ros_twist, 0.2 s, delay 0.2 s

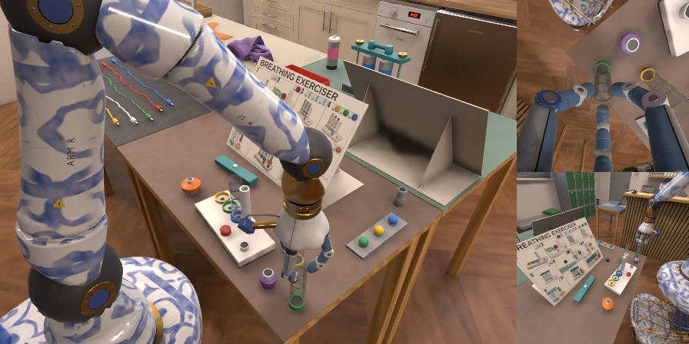R 339 -179 119, 0 0 -100, 99 16 0, 27, tips 0 -21 148, 18 10 148, -20 11 148. Base. Camera -23 -377 658, 62 49 -61, 59 -80 -3

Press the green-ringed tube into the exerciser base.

twist: {linear: {x: 0.000, y: 0.000, z: 0.037}, angular: {x: 0.00, y: 0.00, z: 0.00}}
gripper: {position: 0.011}
thumb: {thumb_x: 0.000, thumb_y: 0.000, thumb_z: 0.000}
index: {index_x: 0.000, index_y: 0.000, index_z: 0.000}
middle: {middle_x: 0.006, middle_y: -0.004, middle_z: -0.003}
cmd_vel: {linear: {x: 0.000, y: 0.000}, angular: {z: 0.00}}
